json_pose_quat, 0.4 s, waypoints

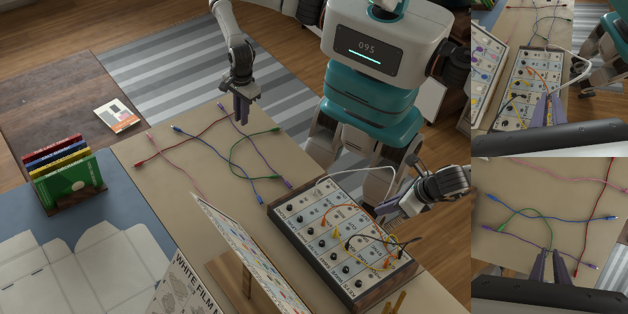R 322 -302 114, 0 2 -100, -15 -99 -2, 17. L 408 245 170, -3 -50 -87, -100 4 1, 11. Base. Camera 1320 452 1325, -53 -41 -75, -62 79 0
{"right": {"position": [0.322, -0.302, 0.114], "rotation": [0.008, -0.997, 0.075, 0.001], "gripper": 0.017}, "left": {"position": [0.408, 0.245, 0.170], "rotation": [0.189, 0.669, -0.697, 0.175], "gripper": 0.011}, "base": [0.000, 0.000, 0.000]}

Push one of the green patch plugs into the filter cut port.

{"right": {"position": [0.320, -0.307, 0.062], "rotation": [0.001, -0.997, 0.075, 0.000]}, "left": {"position": [0.408, 0.246, 0.106], "rotation": [0.187, 0.668, -0.698, 0.176], "gripper": 0.000}}
